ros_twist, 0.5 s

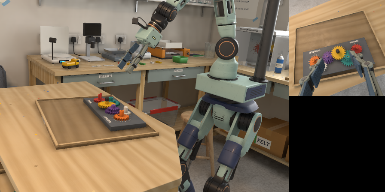R 537 -146 201, 57 -17 -80, -28 -96 0, 69. Camera 1342 765 441, -68 -67 -28, -72 69 8

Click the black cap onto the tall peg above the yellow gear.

finished: true
